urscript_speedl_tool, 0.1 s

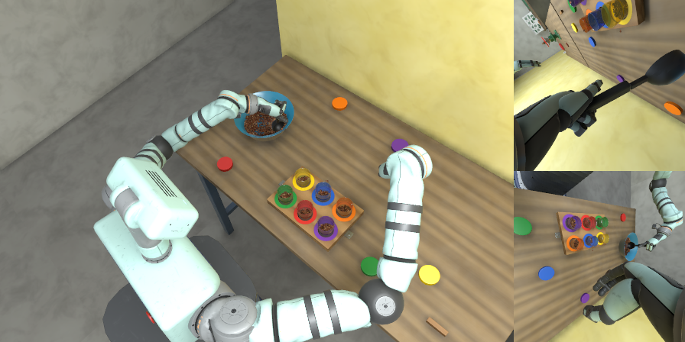R 247 964 576, 60 77 24, -74 41 53, 26, tips 13 20 104, 17 59 105, 4 59 105. L -45 1046 946, 61 28 74, -74 -16 66, 0, tips 55 -80 66, 19 -34 51, 4 -35 46. Base. Camera 1292, -11 83 54, 99 13 0

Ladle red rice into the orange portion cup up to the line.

speedl(in_tool([0.000, 0.000, 0.000, 0.00, 0.00, 0.00]), a=5) # right
rq_move(173) # right
set_thumb([0.000, 0.000, 0.000]) # right
set_index([0.000, 0.000, 0.000]) # right
set_middle([0.000, 0.000, 0.000]) # right
speedl(in_tool([0.011, 0.319, 0.120, -0.44, 0.20, -0.32]), a=5) # left
rq_move(255) # left
set_thumb([0.000, 0.000, 0.000]) # left
set_index([0.000, 0.000, 0.000]) # left
set_middle([0.000, 0.000, 0.000]) # left
set_base([0.000, 0.000, 0.00])
